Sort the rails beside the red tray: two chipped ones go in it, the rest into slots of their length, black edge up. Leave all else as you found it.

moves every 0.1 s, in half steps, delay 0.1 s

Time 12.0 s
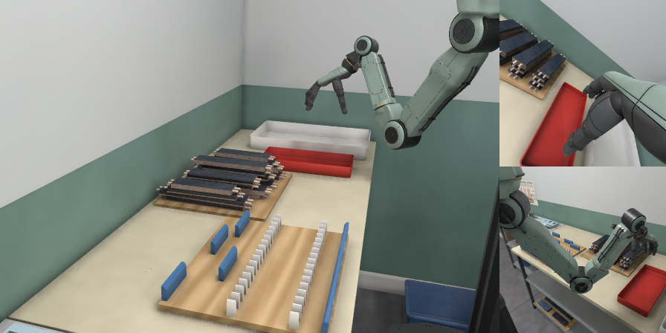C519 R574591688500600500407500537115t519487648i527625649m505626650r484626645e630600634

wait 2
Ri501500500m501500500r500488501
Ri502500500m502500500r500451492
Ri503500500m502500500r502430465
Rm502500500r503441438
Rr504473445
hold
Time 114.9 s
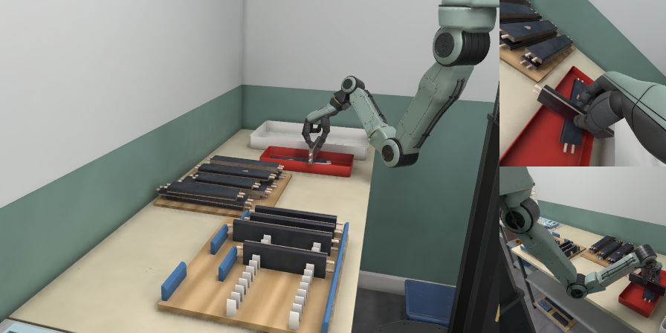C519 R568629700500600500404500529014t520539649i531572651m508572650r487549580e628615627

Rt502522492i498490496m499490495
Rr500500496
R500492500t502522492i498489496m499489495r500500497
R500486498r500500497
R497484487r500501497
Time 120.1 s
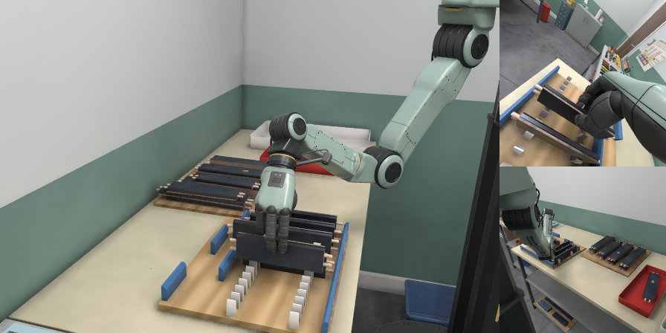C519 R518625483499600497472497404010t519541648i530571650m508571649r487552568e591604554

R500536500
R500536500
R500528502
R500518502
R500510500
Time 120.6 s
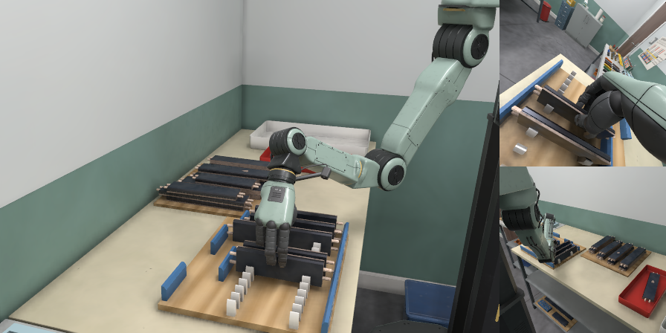C519 R518634483499600497472497404010t519541648i530571650m508571649r487552568e593606555

R502506500
hold
hold
hold
R500500500t500511497i499494498m500494498
R500502500t500499500i500499500m500499500
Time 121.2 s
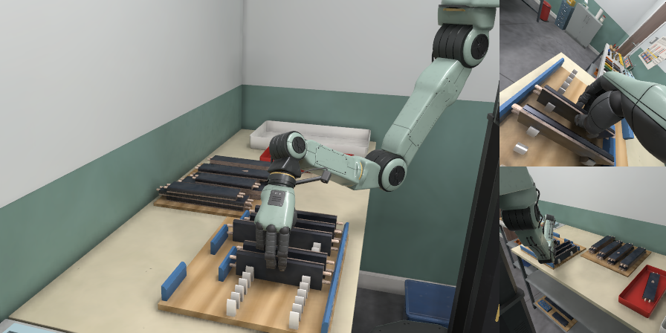C519 R519636483499600497472497404010t519541648i530571650m508571649r487552568e594606556

Ri500501500m500501500
R500498502
R500488502t500500499i500501500m500501500
R500478500i500501500m500501500
R500472500t500496500i500505500m500505500r500500501
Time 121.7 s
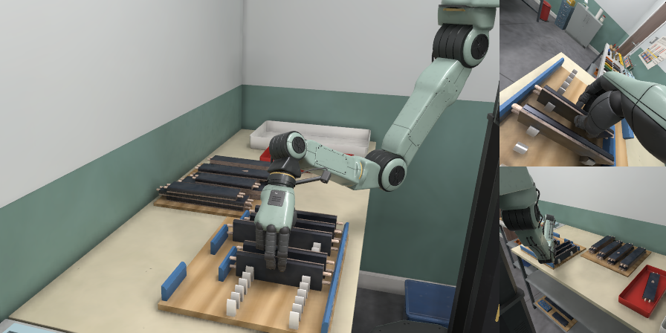C519 R518635483499600497472497404015t519539648i530572650m508573650r487552568e594606556

R499470504t500490501i500509500m500510500r500498505
R496474517t500488501i500512500m500512500r500497508
R489478536500500502500t500487501i500512500m500512500r500497508
R481486559t500488500i500512500m500511500r500499506
R476492581501500502500t500488500i500511500m500511500r500500504
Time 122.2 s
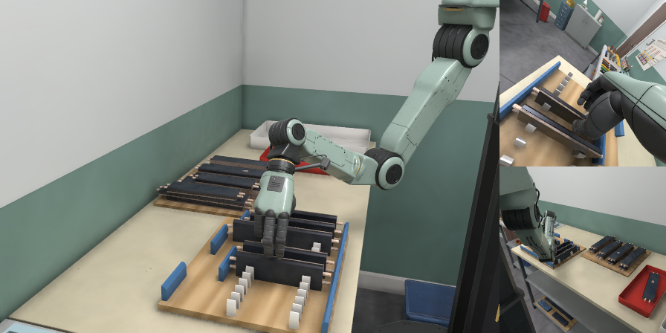C519 R517628487498600497472496404040t519527648i530585650m508586650r487549575e592605557

R472498600503500503500t500488500i500511500m500511500
R469502612503500503500t500489500i500511500m500511500
R470502616501500504500t500493500i500507500m500507500r500500501
R469504618501502504500
R473506619503502503500
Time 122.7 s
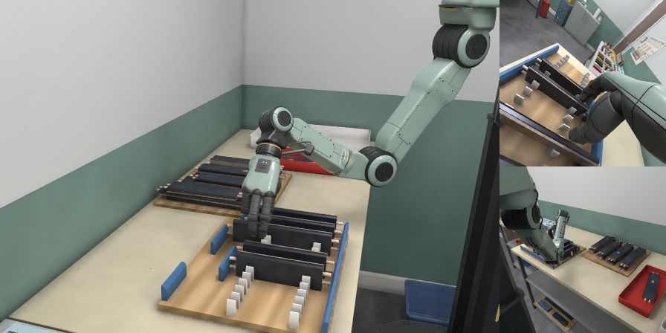C519 R509627515494600498472496404073t519510648i530602650m508602650r487549579e591608569

R473504619505500503500
R476502618503500505500
R477502618503500505500
R481502621503500503500
R481502621503502503500
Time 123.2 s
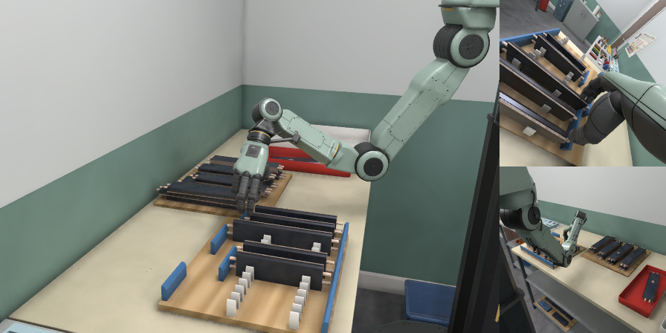C519 R502628548490599499472496404075t519509648i530603650m508603650r487549580e590608583

R481502619503502505500
R485504620503500505500
R487504620503500503500
R489504621503502503500
R491504621503502505500
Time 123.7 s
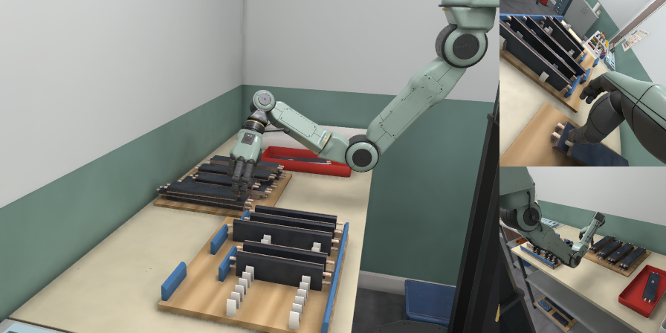C519 R498629582486599501471497404075t519509648i530603650m508603650r487549580e587606597

R493506620503500505500
R493504622505500505500
R495506620
R497504621503502503500
R499504621503502505500
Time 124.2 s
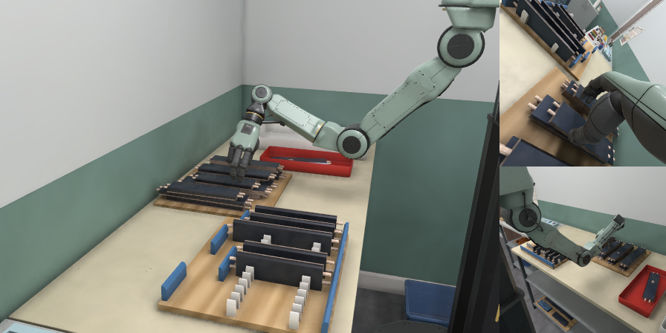C519 R496631617482598503471498404075t519509648i530603650m508603650r487549580e585600612

R502504620505502505500
R504504620505500505500
R506504619503500505500
R507502615503502505500
R506502600
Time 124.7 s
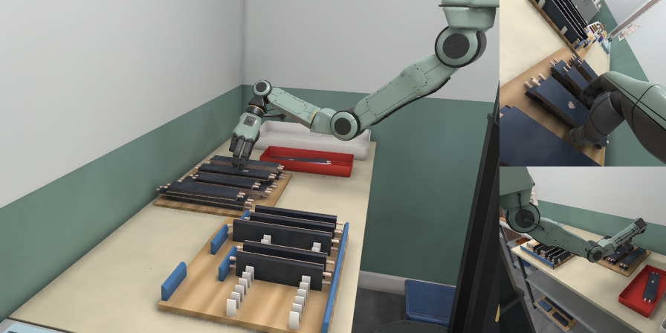C519 R496632647478597505471498404075t519509648i530603650m508603650r487549580e583590630

R507500580503500503500
R505500555
R503500532
R503500515
hold
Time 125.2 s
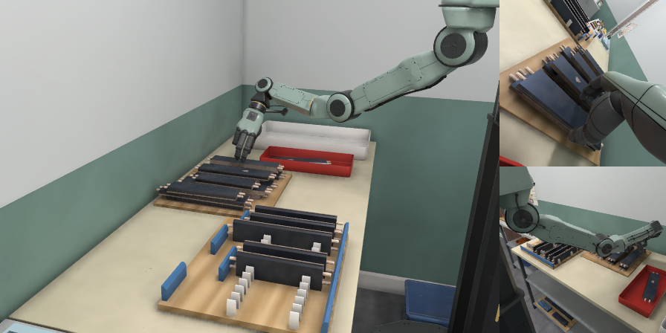C519 R498632670475597506470498405075t519509648i530603650m508603650r487549580e581579641

hold
hold
hold
R500508492t501503500i500498500m500498500
R501516486502502500500t501505500i500499500m500499500
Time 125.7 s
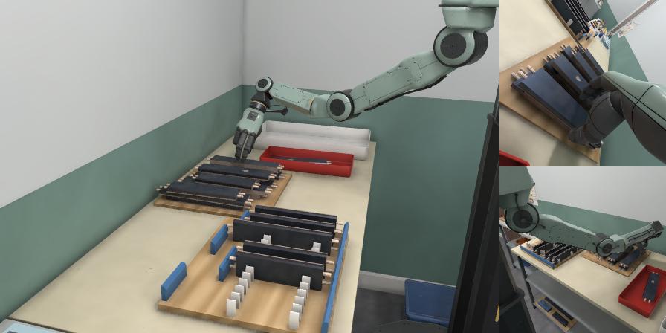C519 R498632671475597507470499405075t519509648i530603650m508603650r487549580e581579641

R500522490t501509500i500497500m500497500r500500498
R501526496t500501500i501500500m500499500r500499500
R500522500i500499500m500499500
R500516502r500500501
R500508502
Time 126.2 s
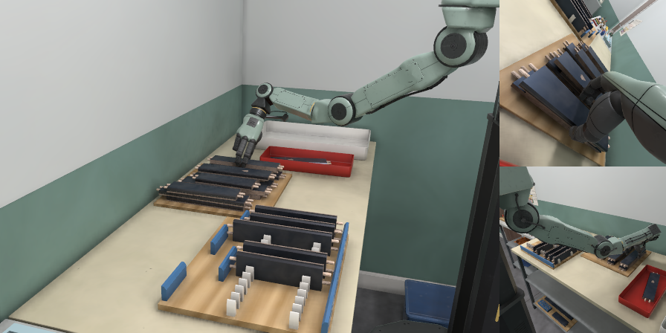C519 R498638669475597508469500405067t520515648i531601650m508601650r487548579e582582639

hold
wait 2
Rt500504500i500497500m500497500
R502500499498500500500t500505500i500495500m500495500
Rt500505500i500495500m500495500
Rt500504500i500495500m500495500
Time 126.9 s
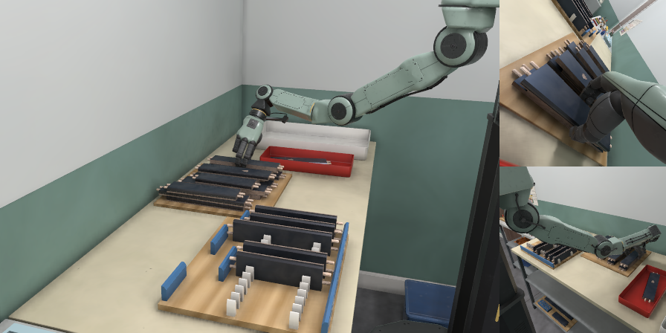C519 R498639669475597507469499405064t520515648i530598650m508598650r487548580e582582640

Rt500499500i500495500m500495500
Ri500495500m500495500
Rt500504500i500499500m500499500
Rt501513499i500498500m500498499r500500497
Rt501520497i500495499m500495498r500500496
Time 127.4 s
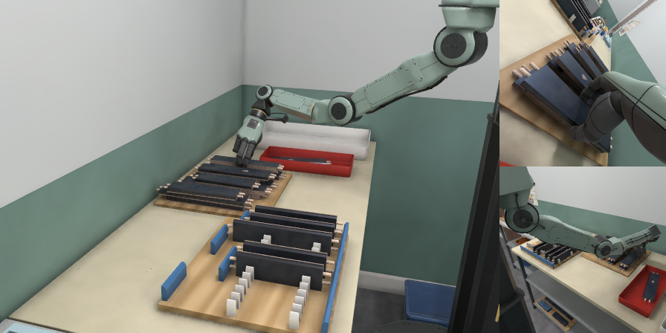C519 R498639669475597507469499405058t520515649i530592650m508592650r487548580e582582640

R500498500t501519498i499493499m500493498
R500492500t501518498i499490499m500490498r500500496
R500486500i499489499
R506484501500504500500r500500497
R513484505500508500500r500501497
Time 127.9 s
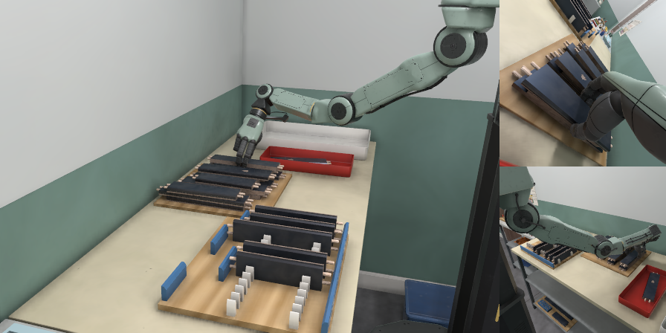C519 R498638669475597507469499405055t520519649i530593650m508593650r487548574e582582640

R531486510500516500500
R547490511500526500500t501519497i499491499r500501497
R558494516500534500500
R567496520500540500500r500501497
R573498522500542500500
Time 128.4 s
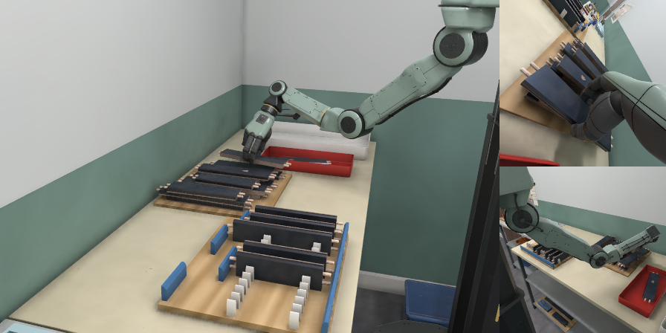C519 R508635672477597512451499413055t520519649i530593650m508593650r487550570e593594636

R583498524500546500500
R588498528500552500500r500501499
R598498530500556500500
R605498534500560500500
R609498535500564498500
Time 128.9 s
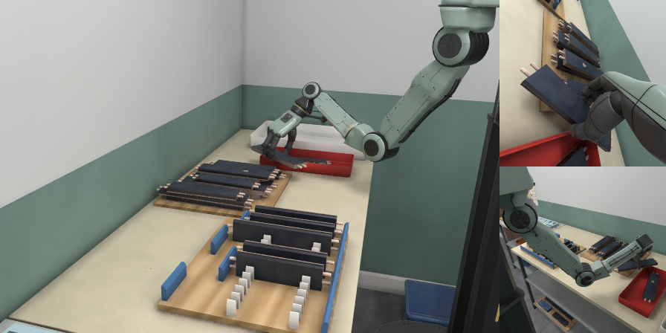C519 R532634680485597521416499445055t520519649i530593650m508593650r487551567e613611626

R610500537500566498500
R608502537500564498500
R603502535500562498500
R591504532500554498500
R572506526500544498500
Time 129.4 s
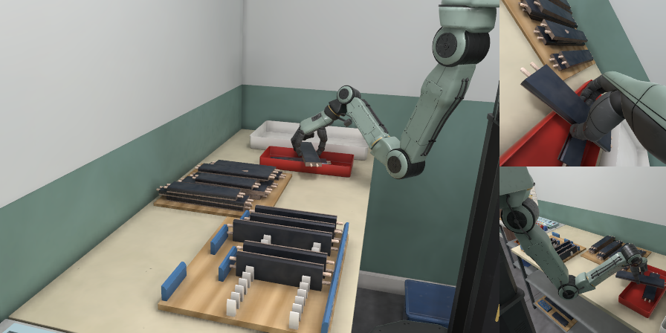C519 R563635690500597525400498504055t520519649i530593650m508593650r487551567e630620613

R549510518500530498500
R528516511501516496500
R511516505502508499500
R504514501
R500508500
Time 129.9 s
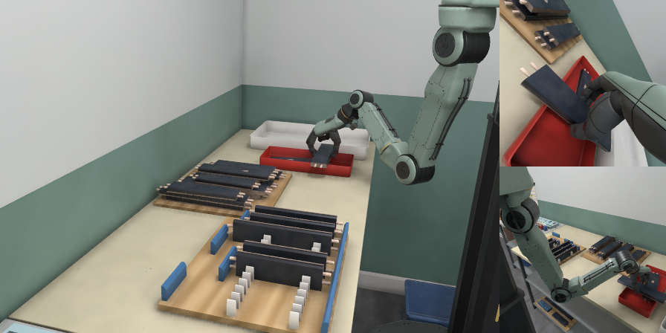C519 R576638694506597525405499530055t520519649i530593650m508593650r487551567e635622607

R498502500500500498500
hold
R500500500
hold
hold
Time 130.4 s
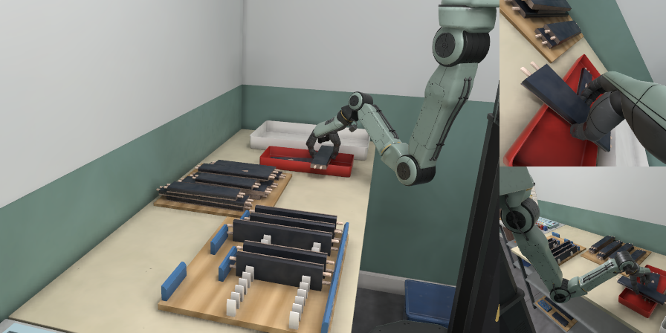C519 R576639694507597525405499530055t520519649i530593650m508593650r487551567e635623607

Rt500509499i500495499m500495499
R500500500500500502500t500501500i500499500m500499500
R501498502495500505500t500499500i500501500m500501500
R503496503489500512500
R507496504489498526500t500499500i500501500m500501500
R510496500493498537500i500502500m500501500
